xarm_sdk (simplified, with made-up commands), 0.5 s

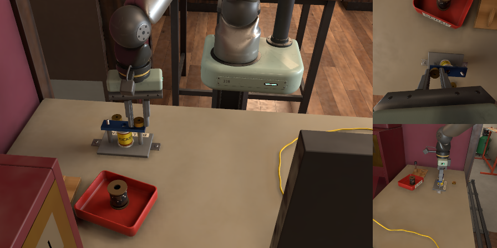R 515 -217 78, 0 0 -100, 18 -98 0, 23. Camera 1155 -41 601, -77 -8 -63, -11 99 1
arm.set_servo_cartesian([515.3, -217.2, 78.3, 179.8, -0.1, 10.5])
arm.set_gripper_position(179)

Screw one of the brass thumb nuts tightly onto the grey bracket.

arm.set_servo_cartesian([515.3, -217.2, 78.3, 179.9, -0.1, 3.1])
arm.set_gripper_position(295)
